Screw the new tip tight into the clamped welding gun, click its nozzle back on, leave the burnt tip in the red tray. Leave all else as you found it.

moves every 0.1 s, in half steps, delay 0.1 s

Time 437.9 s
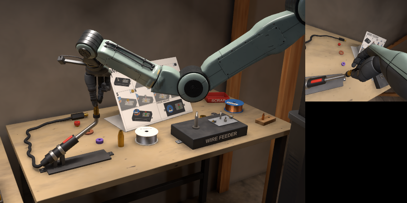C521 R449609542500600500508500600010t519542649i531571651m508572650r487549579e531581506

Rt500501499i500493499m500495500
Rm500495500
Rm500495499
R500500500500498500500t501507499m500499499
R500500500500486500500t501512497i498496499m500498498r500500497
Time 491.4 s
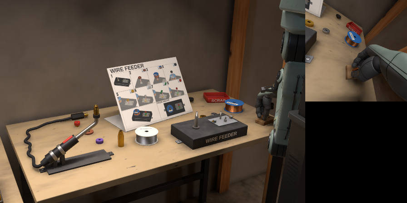C521 R635659631500600500486500599008t520542649i531572650m509567650r487548579e622645531

Rt500499500i500496500m500499500
Ri500496500
Rt500499499i500496500
Ri500496500
Ri500496500
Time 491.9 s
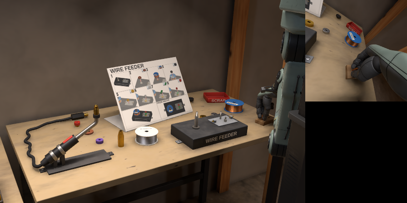C521 R635659631500600500486500599005t520542649i531566650m509566650r487548579e622645531

Rt500504499i500500499m499498499
Rt500508498i499499499m499496498r500501497
Rt501509498i499499499r500500496
R500496500t500505499
R500490500r500500497
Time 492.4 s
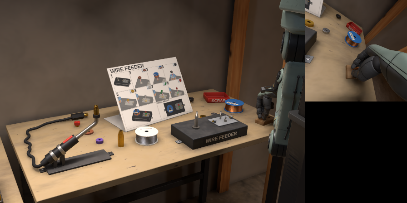C521 R635659631500600500486500599001t520545648i530565650m508564649r487549576e622645531

R500480500t500504499i499497499r500500497
R500474500r500500497
R500472500t500505499r500501497
R498476498i500497499r500501497
R500484500m500497499r500501497
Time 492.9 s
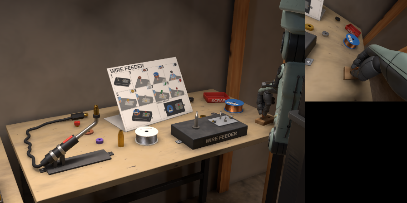C521 R635653631500600500486500599001t520545648i530565650m508564649r487549572e622644534

R500494500t500506498i500496499r500501497
R500498500m500496499
Rr500501498
Rt500506498r500502499
R500498500t500507498
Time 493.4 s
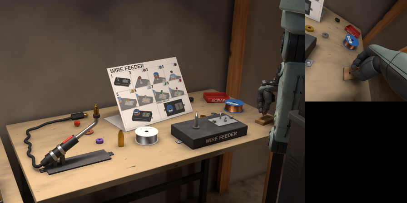C521 R635651631500600500486500599000t520545648i531564650m508564650r487550568e623644535

R500488500e500488500
R500476500e500474500
R500464500e500464500
R500456500e500460502
R500448500e500458506
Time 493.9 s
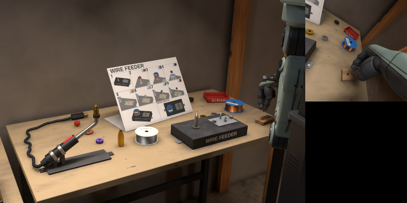C521 R635645631500600500486500599000t520545648i531564650m508564650r487552568e623639535

R500454500e500460504
R500460500e500460500
R500462500e498460498
R500460500e498460498
R500460498e500460500
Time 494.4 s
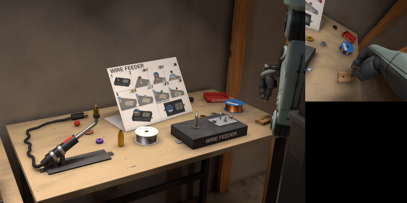C521 R635633631500600500486500599000t520545648i531564650m508564650r487552568e623627536

R500460500e500460500
R500460500e500460500
R500462500e498460498
R500462500e498460498
R500460500i499496498m500496498e500460500
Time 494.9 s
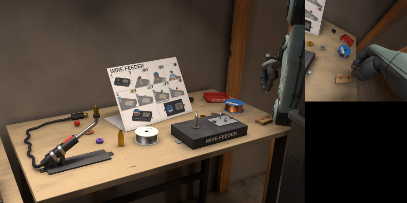C521 R635623631500600500486500599000t520545648i531564650m508564650r487552568e623616536

R498458500e500460500
R498462500e498460498
R500470500e498462494
R500484500e498474494
Rt500508498
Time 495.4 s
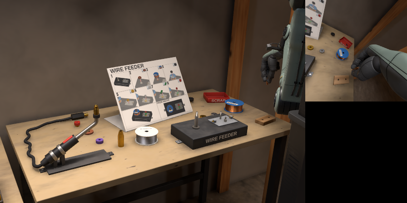C521 R635612631500600500486500599000t520545648i531564649m508564650r487552568e623605535

hold
R500498500
hold
hold
R488496504500498500500
R472496509500494500500
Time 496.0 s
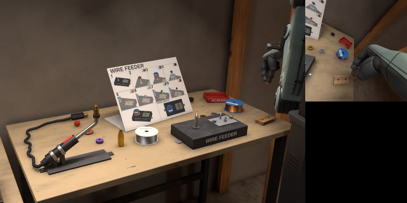C521 R635612631500600500486500599000t520545649i531564649m508564650r487552568e623604535

R447496518500488500500
R423496523500482500500
R405494524500480500500
R399494522500478500500
R395494518500476500500
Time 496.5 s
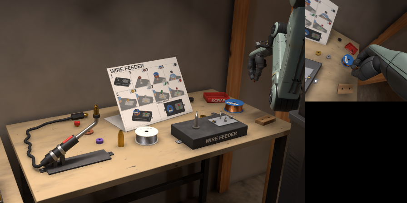C521 R618611636500600500473500596000t520545649i531564649m508564650r487552568e619603539

R392494514500476502500
R392494510502478502500
R394492504502478502500
R394494498500476502500
R394494494500476502500
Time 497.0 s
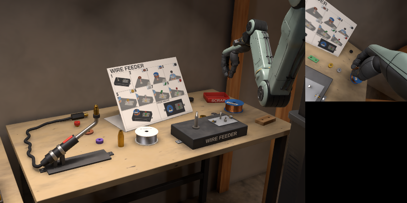C521 R589609639500600500452500588000t520545649i531564649m508564650r487552568e610600544

R394494490500478502500
R393494486500478500500
R395494480500478500500
R395494476500478502500
R397494472500478502500
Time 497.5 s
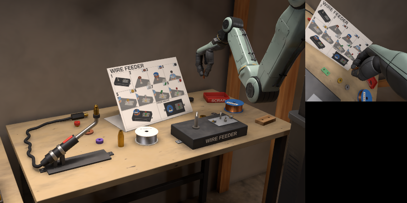C521 R559608636501600500434501575000t520545649i531564649m508564650r487552568e600598548

R399494468500480502500
R400494464500480502500
R402494460500478502500
R402494456500478502500
R404494452500480502500
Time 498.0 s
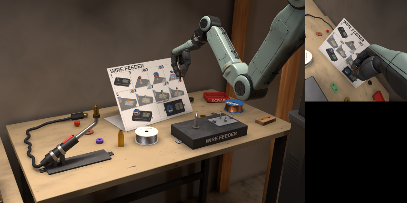C521 R530606627501600500420501560000t520545649i531564649m508564650r487552568e589596548

R408494448500480502500
R410494446500480502500
R412494442500480502500
R413496437500478500500
R415496433500478500500
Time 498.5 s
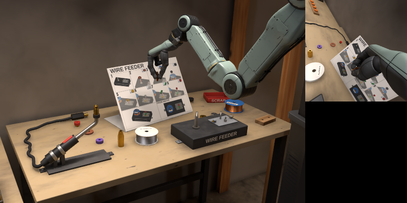C521 R504605612500600500410500543000t520545649i531564649m508564650r487552568e578593546

R419494431500480502500
R423494427498480502500
R425494425498480502500
R427494423500480502500
R431494419500480502500
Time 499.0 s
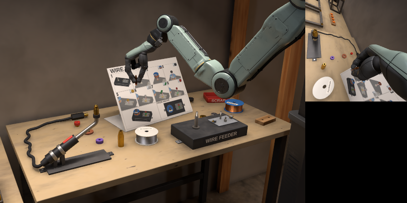C521 R484604594500600500403500526000t520545649i531564649m508564650r487552568e567590541

R434494415500482500500
R436496413500482500500
R440494412500480502500
R444494410498480502500
R446494408498480500500
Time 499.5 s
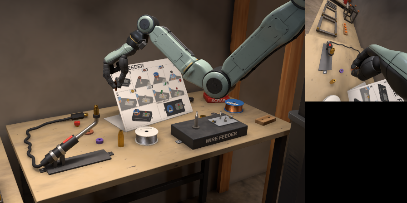C521 R463602569500600501400500506000t520545649i531564649m508564650r487552568e558588534

R450496406500482500500
R456498412500484502500
R465502421498484502500
R480512451498490500500
R491520478500496500500
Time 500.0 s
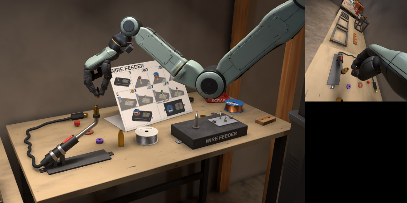C521 R450602544500600500401500488000t520545649i531564649m508564650r487552568e550585526

R498514494
hold
R502500502498500502500
hold
hold
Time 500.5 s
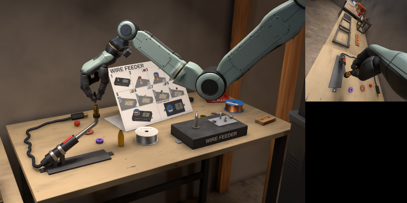C521 R449605541500600500401500487000t520545649i531564649m508564650r487552568e551586524

hold
R502504502
R502508504
R502508502
R500508502
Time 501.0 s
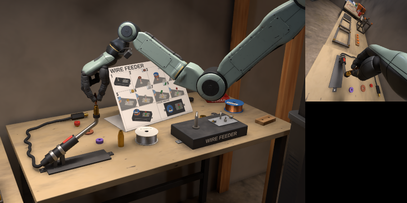C521 R449606542500600500401500487000t520545649i531564649m508564650r487552568e551586524

R500508500
R500506500t500508497i499497499m499495498
R500504500
R500504500
R500506500
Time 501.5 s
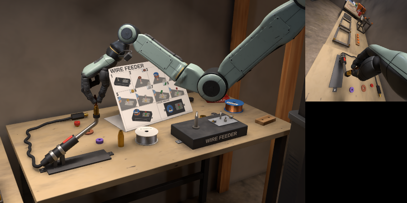C521 R449608542500600500401500487000t520546648i531564649m508563650r487552568e552587524

R500506500
R500506500
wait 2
Rt500510497i499496499
R498506500500502498500t501512496
R500506500500514498500i499495498m500496498
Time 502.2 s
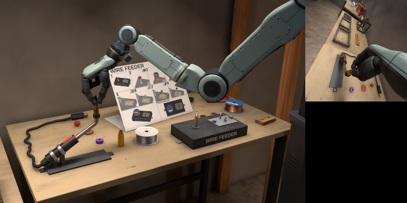C521 R449609542499600500401499487000t520545648i531564649m507562649r487552568e552587524

R500506500500530500500
R498506500500550500500
R498506500500566500500
R500506500502574500500
R498506500502576498500
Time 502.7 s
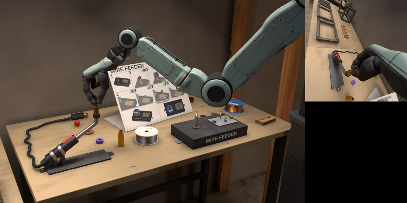C521 R449609542499600499404500529000t520546648i531563649m508562649r487552568e554590519

R498506502500576498500
R500506502500578500500
R500506502502580500500
R498506502502580498500
R498504502502582498500
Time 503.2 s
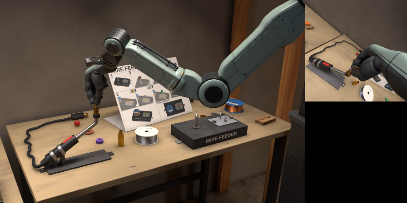C521 R449609541499600499443500582000t520546648i531563649m508562649r487552568e548587510

R500504502502582498500
R500504504500580498500
R500504504500574498500
R502504504500566498500
R502504504502554500500
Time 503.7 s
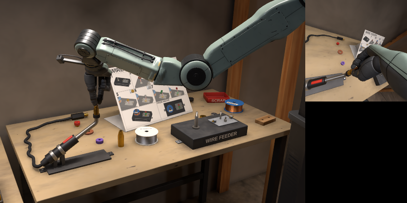C521 R449609541500600500519500598000t520546648i531563649m508562649r487552568e533571506

R502504504502530500500
R504504504500510498500
hold
hold
R502500504t501511497i498496499
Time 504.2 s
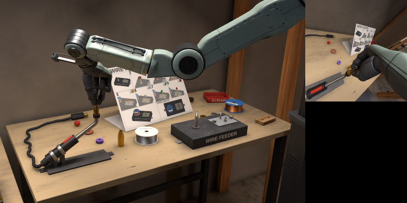C521 R449609541500600500538500593000t520546648i531563649m508562649r487552568e526563507

R500498502t500506498i499501500m500501499r500498503
R500498502500500500500t500497500i500507500m501508500r500499506
R500500502500498500500t500493501i501510501m501512501r500496509
R500498504500486500500t500492501i500510501m501512501r500497508
R502498502500472500500i500506501r500499506
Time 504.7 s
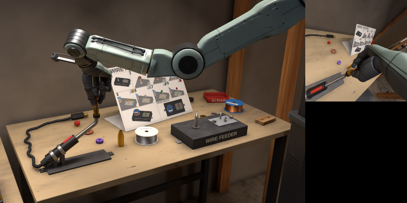C521 R448609541500600500536500593010t520542648i531571650m508571649r487549575e526563507

R502500500500454500500t500498500i500501500m500502500r500500503
R500500500500440500500
R500500500500434502500
R502502500500428502500
R502502500500424500500m500499500
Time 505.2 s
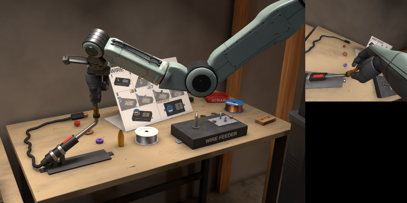C521 R448608542500600500491500600017t520538649i531574650m509575650r487548579e537577507

R502500500500422500500
R500500500500422500500
R500502500500422500500
R500500502498424500500
R500500502498426502500
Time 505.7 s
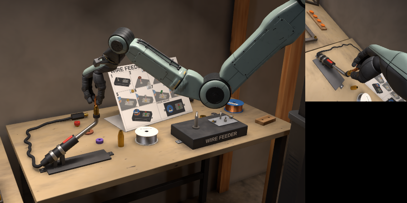C521 R449609541501600501421500561017t520538649i531574650m509574650r487548579e550588512

R500500500498426502500
R500502500498426500500
R500502500498424500500
R500500502498422500500
R500500502498424498500
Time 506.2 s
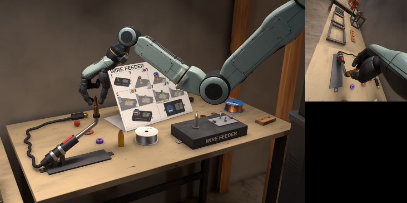C521 R449609541500600501400500494017t520538649i531574650m509574650r487548579e553588521

R500500500498424498500
R500500500498424498500
R500500500498426498500
R500498500498432500500
R500498500498434500500
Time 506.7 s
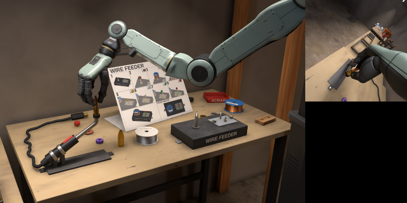C521 R449609541500600501429500429017t520538649i531574650m509574650r487548579e543577532

R500498500498440498500
R500498500500450498500
R500500500500454500500
R500498500500456500500
R502498500500472500500
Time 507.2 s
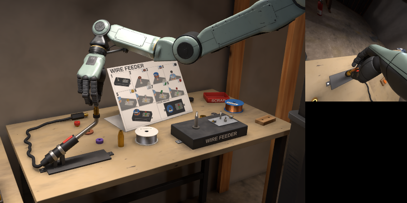C521 R448609542500600500474500403017t520538649i531574650m509574650r487548579e531559538

hold
hold
R500498500
Rt500501500i500498500m500499500
Rt500505500i500495500m500496500
Ri500494500m500495500
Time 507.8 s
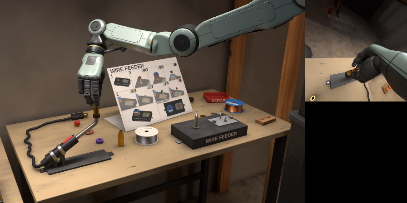C521 R449609541500600500482500402016t520538649i531574650m509574650r487548579e528553539

Rt500505500i500494500m500495500
Rt500499500i500494500m500495500
Rt500499500i500494500m500495500
R500500500500502500500i499495500m500495500
R500500500500512500500t500502499i499498499m499500500
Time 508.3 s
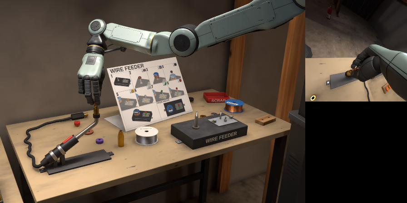C521 R449609542500600500482500402006t520541649i531565650m509566650r487548579e528553539

R500500500500524500500t500507498i499497498m499499499r500500499
R500502500500538500500t500509497i499496498m499499498r500500496
R500500500500548500500m500498499
R500498500500552500500t501508498i499496499m500498499r500500496
R500500498500554500500t502509497m500498499r500500497
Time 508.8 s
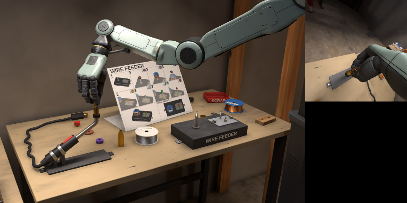C521 R449609542500600500455500410001t518543648i531563650m508564648r487548576e535565537

R500500498500562502500t502511497i499495498m500497499r500500497
R500500498500572502500t502512497m500497499r500501497
R500500498500578500500i498495498r500501497
R498500498500578500500r500501497
R498500498500578500500r500501497
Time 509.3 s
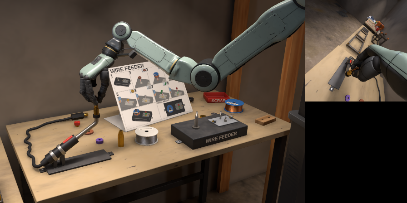C521 R449609542500600500414500448000t518544648i531562650m508563648r487549572e548582529

R498500498502576500500
R498500498502574500500
R498500498502574500500i499494498r500502498
R498500498502574500500
R498500500502576500500
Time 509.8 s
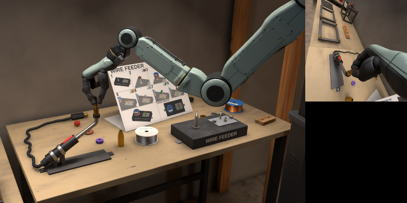C521 R449609542500600499403500526000t518545648i530563650m508563649r487550568e554590518

R498500500502578498500
R498500498502578498500
R498500500502578498500
R498500500502580498500
R498500500502580498500
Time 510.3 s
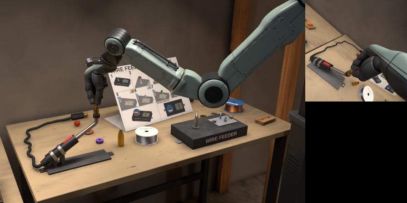C521 R449609541499600499447500585000t518545648i531562650m508563649r487552567e547586510

R498500500500580498500
R498500500500578498500
R498498500502570498500
R498498500500562498500
R500498500500546498500t504511497
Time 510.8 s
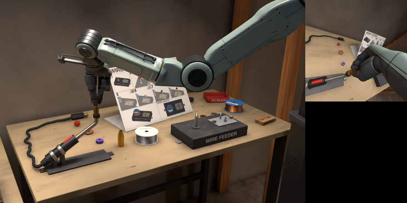C521 R449609541499600500517500598000t518545648i531562650m508563649r487552567e532571506

R500498502500522496500t504512496i499493497m500495498
hold
hold
R500498502500500500500t503509498i498496499m500496499
Rt501503500i499499500m500499500
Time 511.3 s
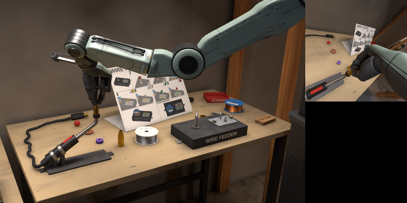C521 R449609541500600500538500593000t518545648i532561649m508563649r487552567e526563507

Rt499500500i500501500m500501500
R500500500500496498500t500500499
R500500500500486498500t500499499i500501499m500502499
R500500500500472500500i500501500m500502500
R500500502500454500500t500497500i500503500m500504500
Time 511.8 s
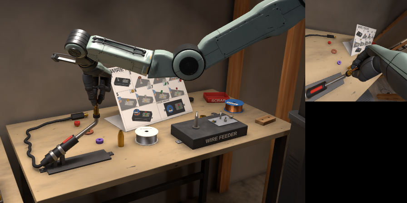C521 R449609541500600500534500594001t518543648i532563650m508564649r487552567e527564506

R500500502500438500500t501493500i500510500m500509501r500498504
R500500500500432500500m500511501r500497507
R502502500500430500500t501496501m500509501r500497509
R502502500500424500500t501500501i499503501m500502501r500499507
R502500500500422500500m500499500r500500505
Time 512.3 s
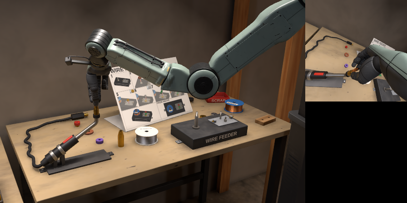C521 R448609542500600500477500597018t519537648i531573649m508575650r487549574e540580507

R502500500500422500500t501502500r500500503
R500502500498422500500r500500502
R500502500498424500500
R500500500498426502500r500500501
R500500500498426500500
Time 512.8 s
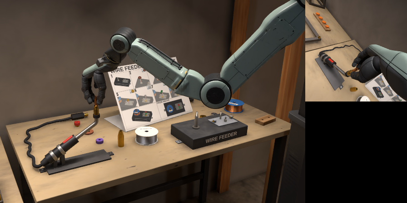C521 R449609541501600501417500556017t519538649i530574650m508575650r487549579e552589514

R500500502498426500500
R500502502498424500500
R500502502498424500500
R500500500498424498500
R500500500498422498500
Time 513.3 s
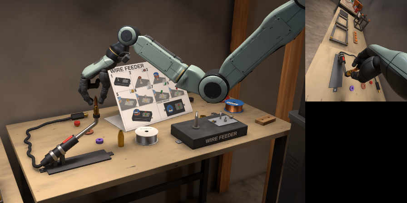C521 R449609542500600501400500494017t519538649i530574650m508575650r487549580e552587524

R500500500498422498500
R500500500498428498500
R500500500498432498500
R502500500498434498500
R502498500498440500500
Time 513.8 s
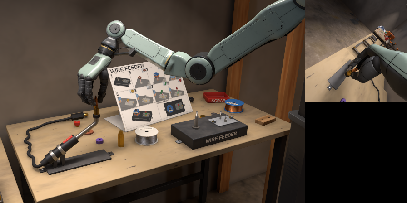C521 R448609542500600501434501425017t519538649i530574650m508575650r487549580e541573534

R500498500498448500500
R500498500500454498500
R500498500500458500500
R500498500500472500500
hold
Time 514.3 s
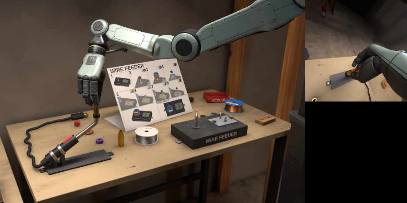C521 R448609542500600500478500402017t519538649i530574650m508575650r487549580e529555539

hold
R502500500
hold
Rt500501500i500498500m500499500
Rt500505500i500494500m500496500
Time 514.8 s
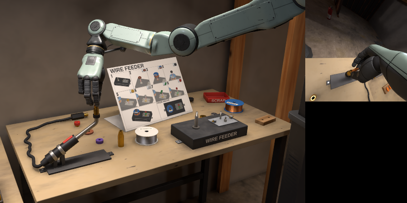C521 R449609542500600500482500402017t519538649i530574650m508575650r487549580e528552539

Ri500494500m500495500
Rt500505500i500493499m500495500
Rt500500499i500493499m500495500
Rt500499500i500494500m500495500
Rt500499500m500495500
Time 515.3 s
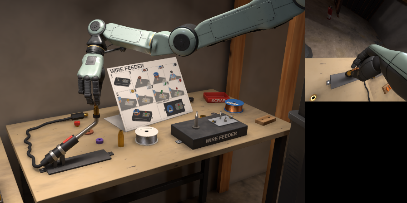C521 R449609542500600500482500402006t519542649i531566650m508569650r487549580e528552539

R500500500500502500500i500501500m500495500
Rt500504499i500498499m500500499
R500500500500512500500t501507498i499497498m500500498r500500497
R500500500500524500500m500500499r500500496
R500500500500538500500i499497499
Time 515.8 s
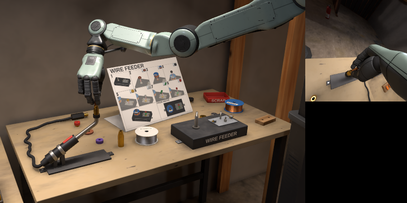C521 R449609542500600500478500402002t520542649i531563650m508564649r487549579e529554538

R500500498500548502500i499497499r500500497
R500500498500552502500t501506498i499496499m500499499r500500497
R500500500500554500500t501508498i499495499m500498499r500500497
R500500500500562500500t501509497r500500497
R500500498500572500500t502510497i499494498m499497499r500501497
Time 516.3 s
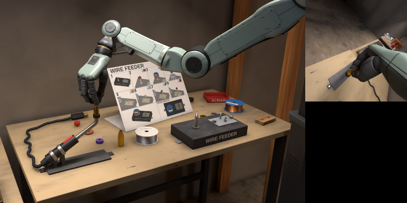C521 R449609542500600500438500422001t519543648i531563650m508564648r487549573e540572535

R500500498500578500500t502511497r500501497
R500500498500578500500r500501497
R500500500500578502500t503512497i498494498m500496499r500501497
R498500498502576500500
R498500498502574500500r500502499
